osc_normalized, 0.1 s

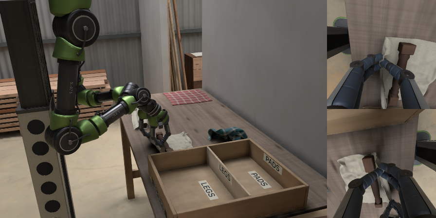R 370 -123 84, 4 -1 -100, -100 4 -4, 0, tips 0 -5 146, 12 4 148, -12 4 148. L 352 54 52, 1 1 -100, 100 0 1, 0, tips 0 5 146, 12 -5 148, -12 -5 147. Base. Camera 96 -1283 685, 23 91 -35, 96 -26 -4

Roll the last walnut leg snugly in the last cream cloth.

[0.030, -0.001, 0.008, 0.000, 0.048, 0.000, 1.00, 0.000, 0.000, 0.000, 0.000, 0.000, 0.000, 0.000, 0.000, 0.000, 0.035, -0.001, 0.035, -0.002, 0.021, 0.000, 1.00, 0.000, 0.000, 0.000, 0.000, 0.000, 0.000, 0.000, 0.000, 0.000, 0.000, 0.000, 0.000]
